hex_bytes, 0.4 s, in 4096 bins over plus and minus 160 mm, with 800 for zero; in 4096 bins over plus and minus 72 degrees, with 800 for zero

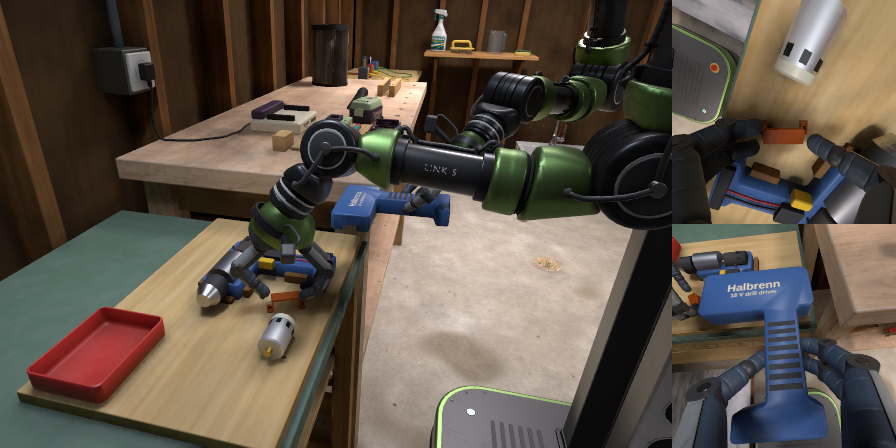R 137 291 701, -62 77 16, 24 0 97, 31, tips 0 -24 144, 12 24 146, -12 24 146. L -69 382 539, 0 100 0, -99 0 -11, 43, tips 0 31 129, 12 -28 130, -12 -31 130. Base. Camera 1183, 1 44 90, 100 -2 0

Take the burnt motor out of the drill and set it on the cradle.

800800800800800800DFA80080080080080080080080080055B90365A82A80C862A628008008008007F0801800800800800800800
